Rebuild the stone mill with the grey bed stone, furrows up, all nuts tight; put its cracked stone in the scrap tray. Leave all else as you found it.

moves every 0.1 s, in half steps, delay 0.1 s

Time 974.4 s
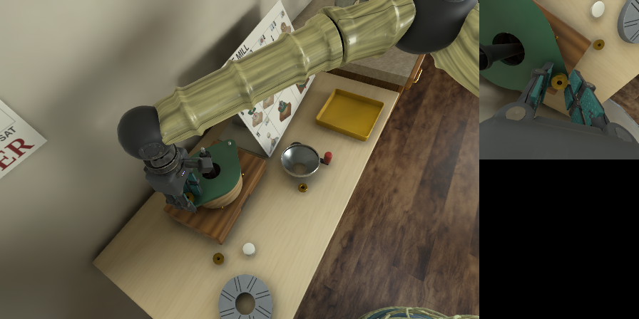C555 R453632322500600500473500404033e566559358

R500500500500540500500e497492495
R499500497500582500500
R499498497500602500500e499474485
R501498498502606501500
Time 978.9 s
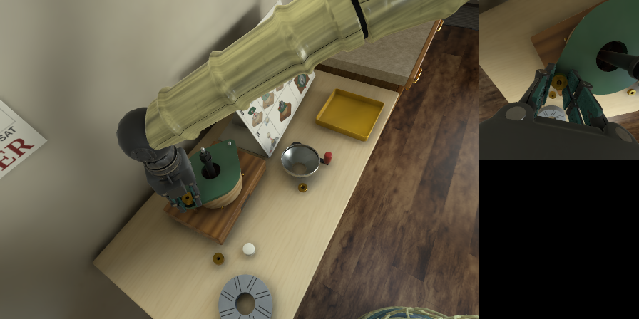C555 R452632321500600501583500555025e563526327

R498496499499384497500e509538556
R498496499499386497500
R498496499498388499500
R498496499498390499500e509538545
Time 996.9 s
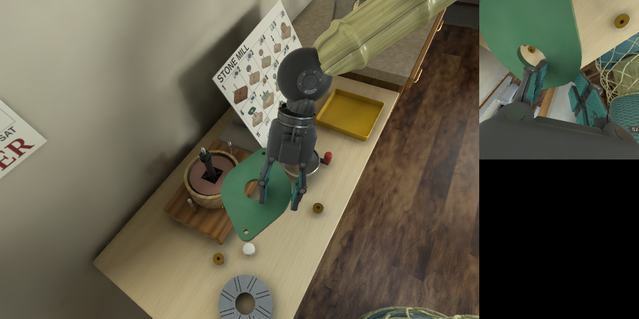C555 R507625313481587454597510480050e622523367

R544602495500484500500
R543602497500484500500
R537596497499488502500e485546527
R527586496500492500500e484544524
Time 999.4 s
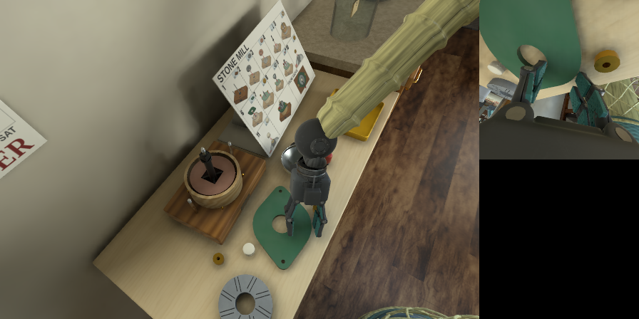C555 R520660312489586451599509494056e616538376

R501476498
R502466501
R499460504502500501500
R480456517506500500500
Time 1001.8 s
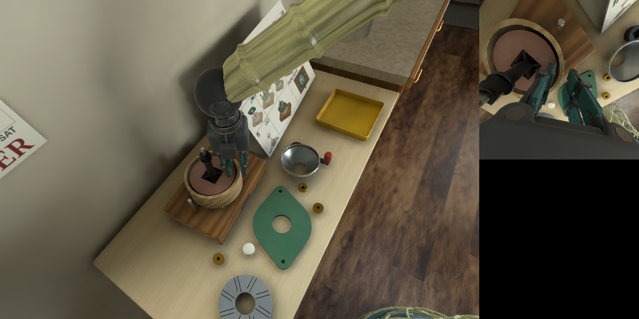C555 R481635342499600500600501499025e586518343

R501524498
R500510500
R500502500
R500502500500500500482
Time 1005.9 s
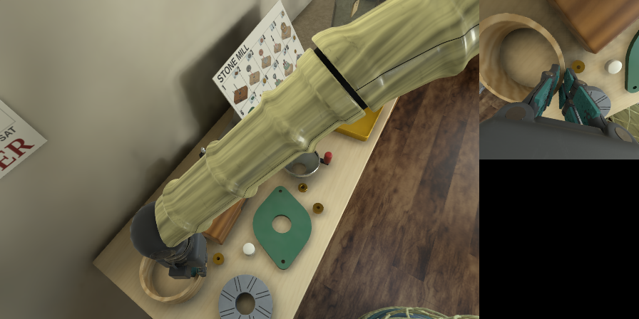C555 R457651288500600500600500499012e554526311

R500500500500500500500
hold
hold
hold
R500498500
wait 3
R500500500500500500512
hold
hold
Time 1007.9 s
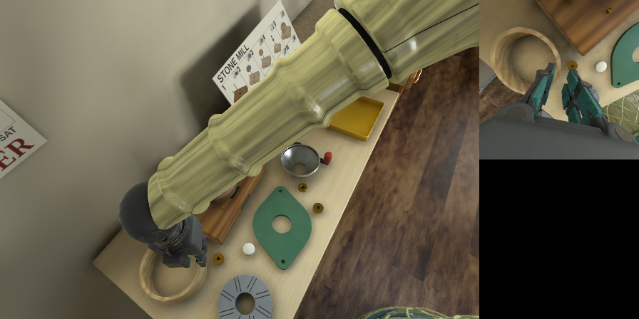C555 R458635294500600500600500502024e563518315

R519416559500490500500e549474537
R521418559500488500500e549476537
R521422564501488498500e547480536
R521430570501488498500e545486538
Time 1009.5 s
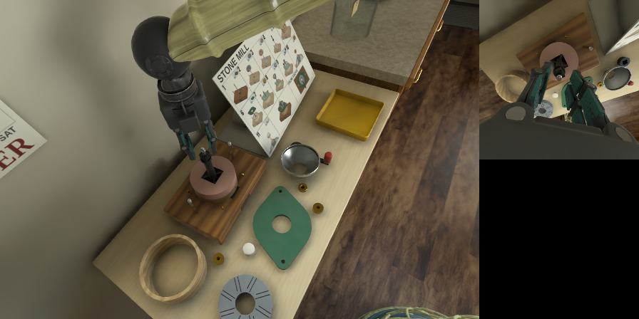C555 R464610342500600500596500527036e580520340

hold
hold
R499498497
hold
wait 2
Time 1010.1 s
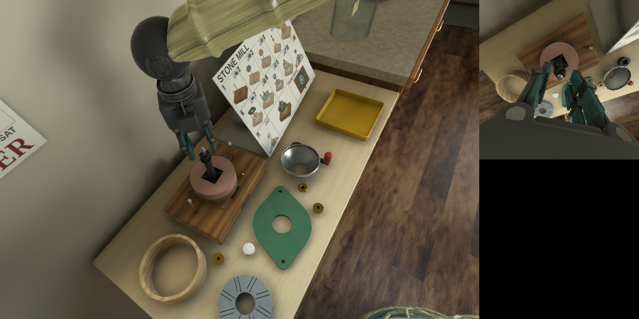C555 R464609342500600500596500527036e580520340

R500512500
R501526498
R501532498
R500530500500502500500
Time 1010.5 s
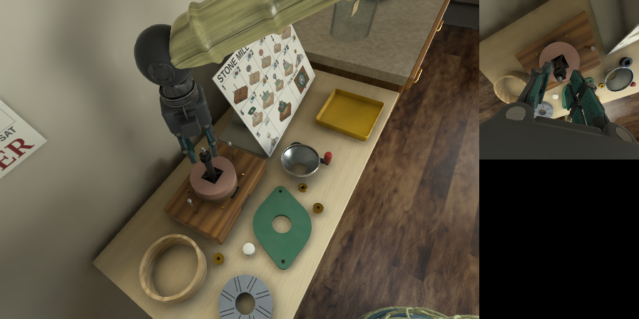C555 R464614341500600500596500527036e579521340

R500524500
R500518500
R500510500
hold
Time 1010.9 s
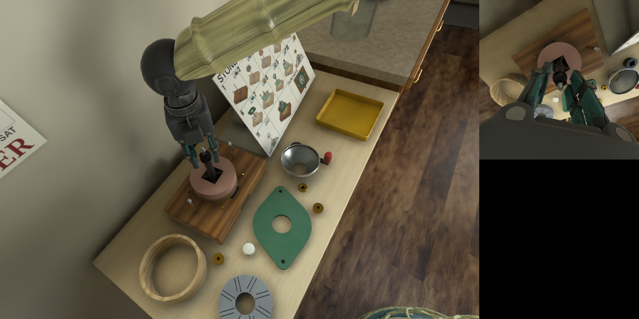C555 R464618342500600500597500526036e578522340

hold
R501498498500500500472
hold
hold
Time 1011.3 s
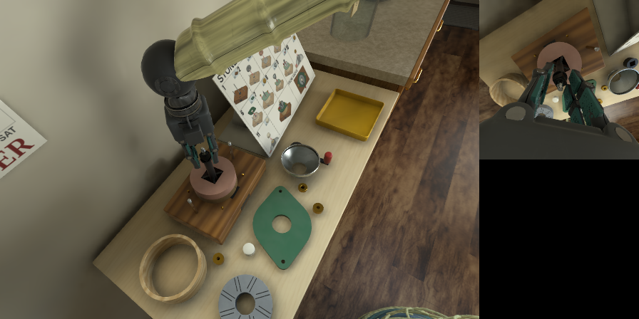C555 R464618342500600500597500526015e578522340

hold
hold
hold
R499490497
R499472497e506496502
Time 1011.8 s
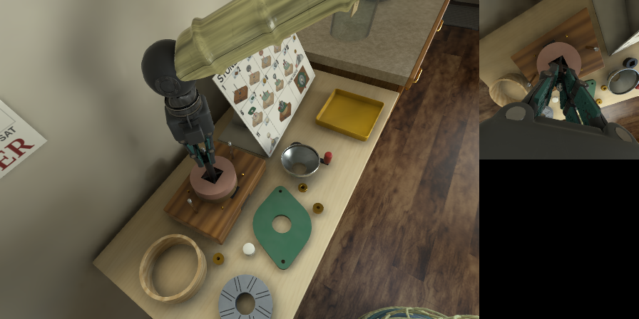C555 R464618342500600500597500526015e578522340

R499450497e509490499
R499436497e511484493
R499422497500500500500e514478490
R499408497e515474486
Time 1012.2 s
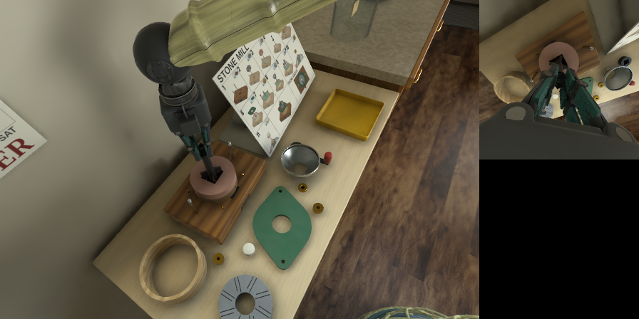C555 R464608342500600500597500526015e580518339

R499398497e516474484
R499396497e514476483
R499402497e512480483
R499418497e507484485
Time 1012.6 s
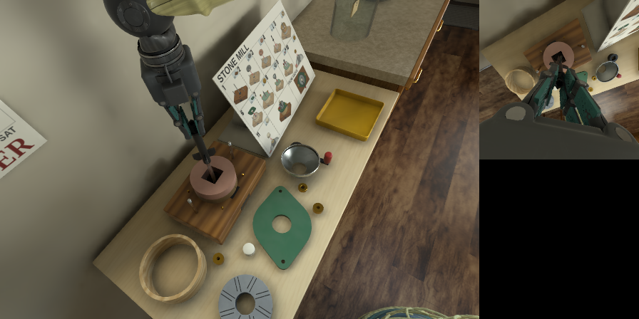C555 R464587342500600500597500526015e583513335

R494444486
R486476466
R475504441
R463522421
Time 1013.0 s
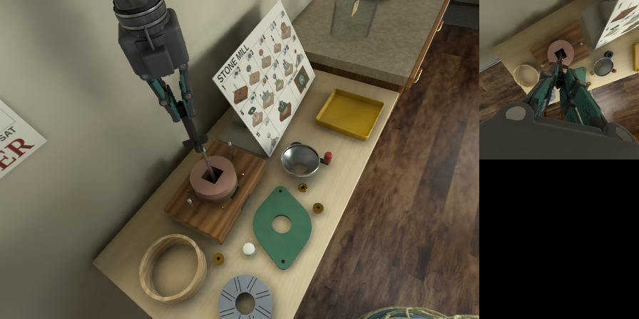C555 R462577337500600500597500526015e581511330

R460534409e457510463
R460544409e456514467
R460554416e455516464
R461562420e455520464
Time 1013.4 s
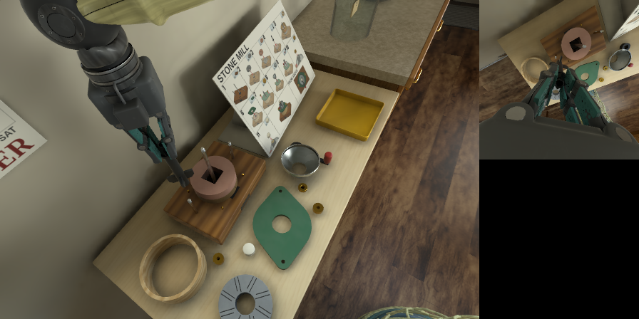C555 R453586317500600500597500526015e571514321

R465572426500498500500e455526471
R468580435
R472584443
R476588446499498502500
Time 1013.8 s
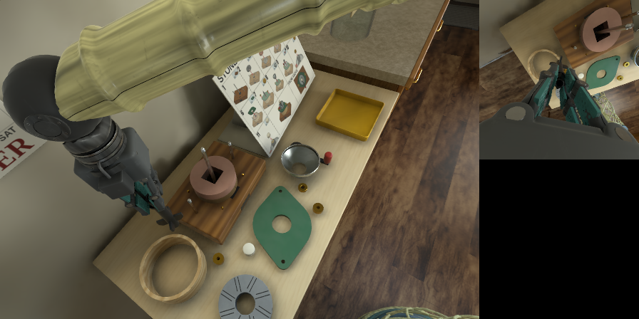C555 R445603302501600500596499527015e561520314

R477588446e460536481
R479590447e459540483
R484584459e465536484
R492572479e475530494
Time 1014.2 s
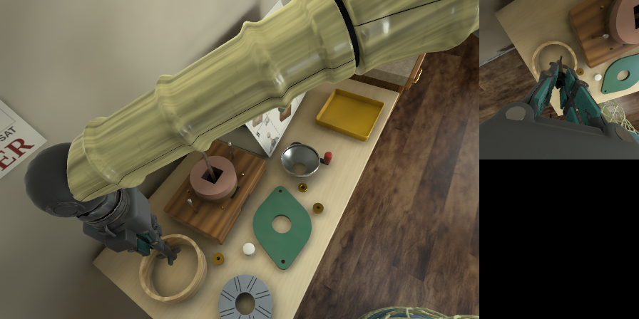C555 R440623290500600500596500528015e552528310

R501554492
R502534501
R502516501
hold
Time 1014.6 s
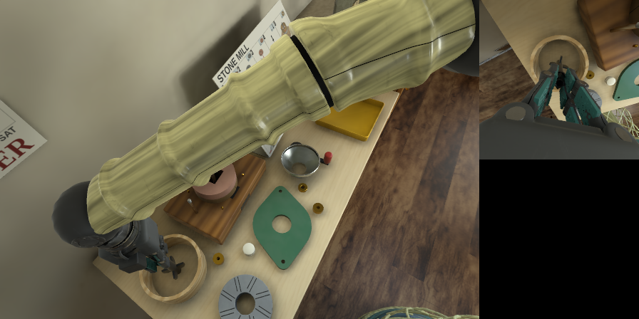C555 R440633288500600500596500528015e550531310

hold
R500506500
hold
R500498500
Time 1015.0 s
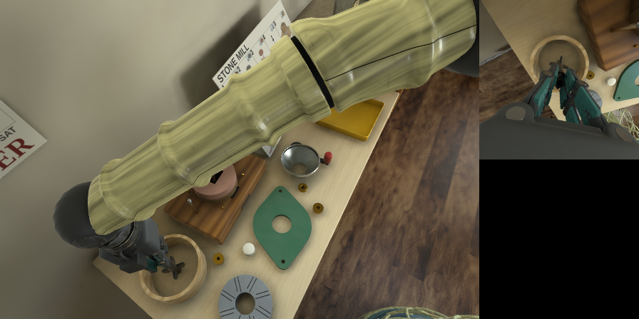C555 R440633288500600500596500528015e550531310

hold
hold
hold
R500500500500500500521
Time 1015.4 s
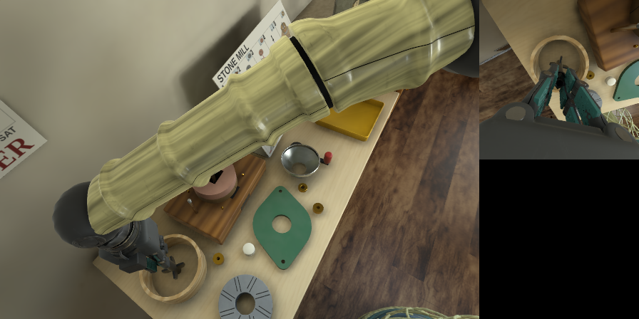C555 R440633288500600500596500528015e550531310

hold
hold
hold
hold
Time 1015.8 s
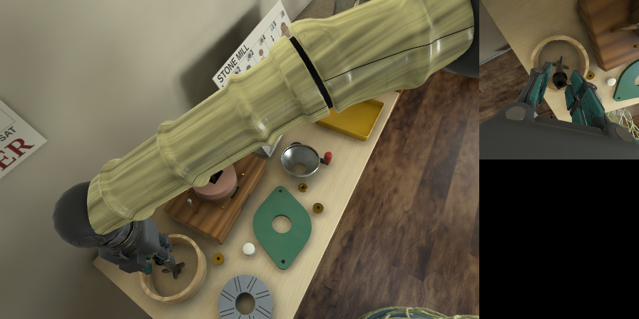C555 R440633288500600500596500528036e550532310

R501492498
R501480498
R502462501
R505444504500502500500
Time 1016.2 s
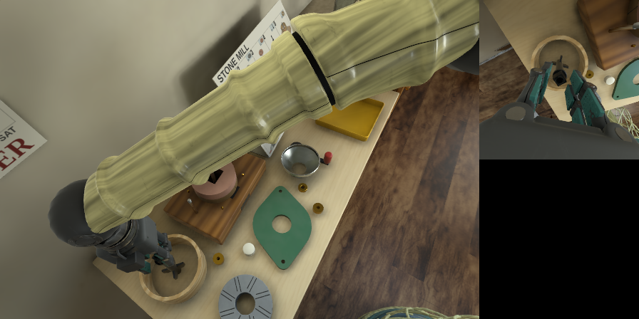C555 R440629288500600500596500528036e551530309

R520434517495510503500e536464520
R538430531491518508510e560452543
R559436546489526509500e579442555
R575450554487530508500
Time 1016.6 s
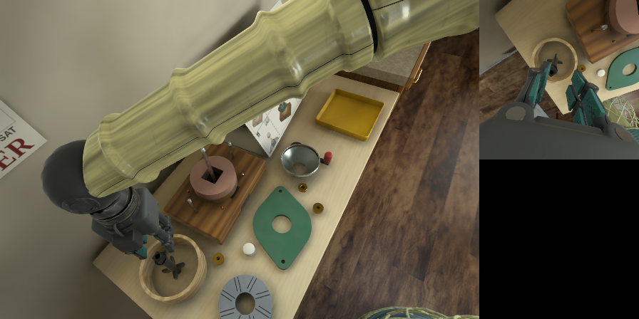C555 R448615295495600495599506515046e563519316

R583472556485530508500
R586492557483530507500e597464571
R585512563481532506500e593480576
R579526568479534506500e585492574
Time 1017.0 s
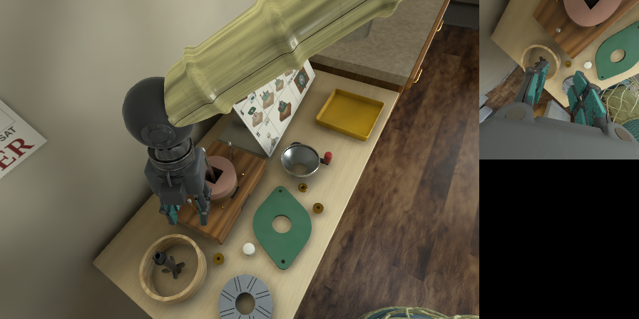C555 R466612308486598485599512490046e584510332

R563540571479534506500e571508573
R547550574478534503500e556524575
R523558577478532503500e533540572
R498560577478530503500e514552568
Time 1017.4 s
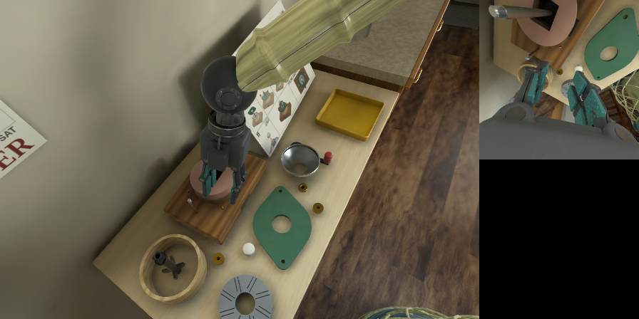C555 R476623324477594474592512463046e596515348

R485552558483524501500e499550550
R481540538492514499500e488538530
R488522517497506501500
R494506504
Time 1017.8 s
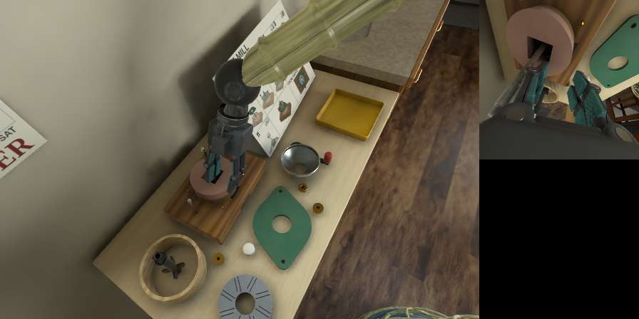C555 R473632334473591468587509451046e595524356

hold
R501500498500500500500
hold
R496512501
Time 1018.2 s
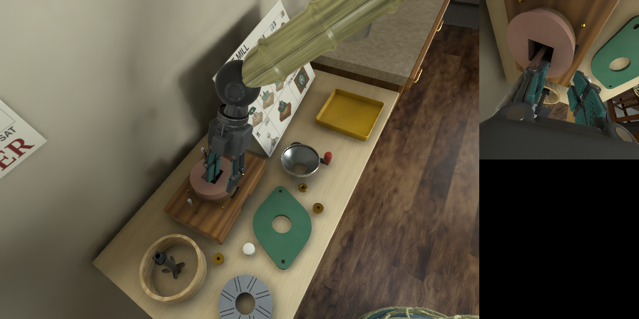C555 R473632334473591468587509451046e595524356

R492526504
R494534504
R497532501
R500520500
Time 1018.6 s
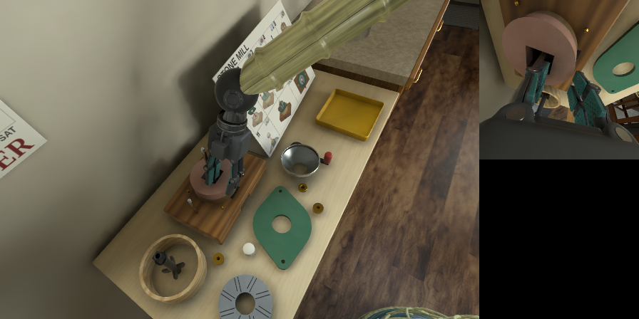C555 R472638335473591468587509451046e592527357

hold
hold
R501500498500500500480
hold
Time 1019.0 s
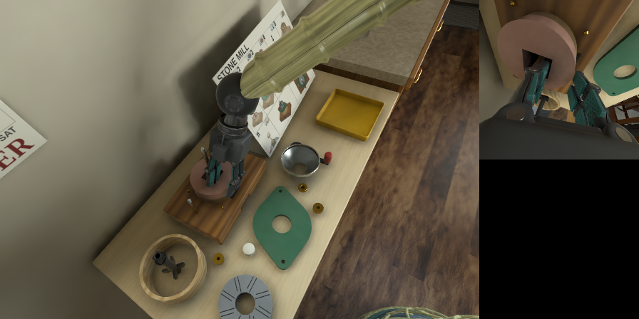C555 R472639335473591468587509451042e592527357

hold
hold
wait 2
R501484498
R503466497
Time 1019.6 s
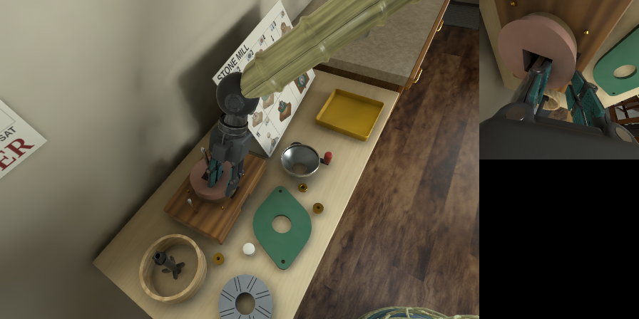C555 R472639335473591468587508451038e592527357

R503436497e522474490
R505412497e530466486
R503398499e533460483
R501394498e529462482
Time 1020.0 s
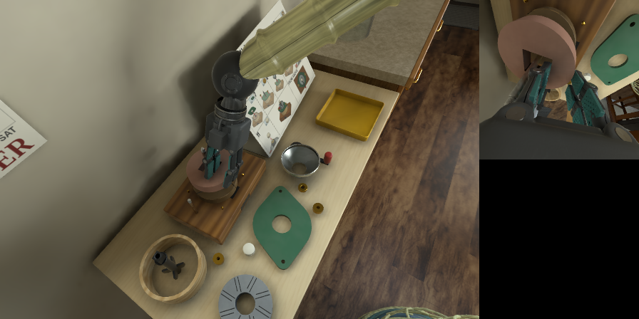C555 R473622334474591468587508451038e598520354

R498396499e527464481
R503404499e525468483
R513424494502498501500e527474488
R529446488502494501500
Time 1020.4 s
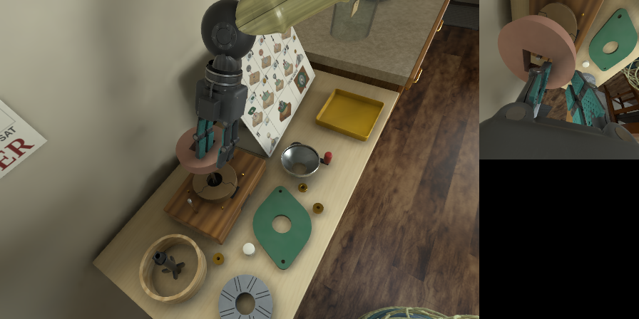C555 R474603334474591468587508452038e604513351

R558466477502486501500
R584480466502480501500
R593506461502476501500e567490520
R586534461502474501500e554506528
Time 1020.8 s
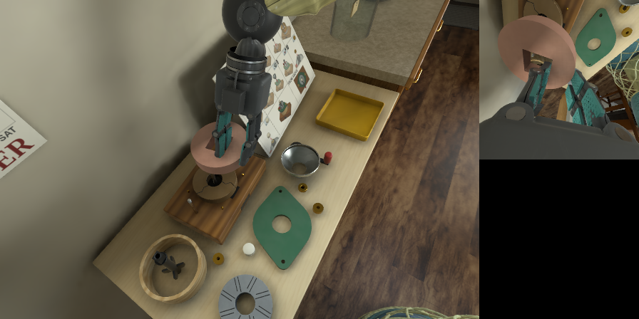C555 R490599327479592466593508464038e616509353

R570564466500472500500e532518531
R560582469500472500500e512528533
R551594472500474500500e500534534
R546596475499478502500e492536531
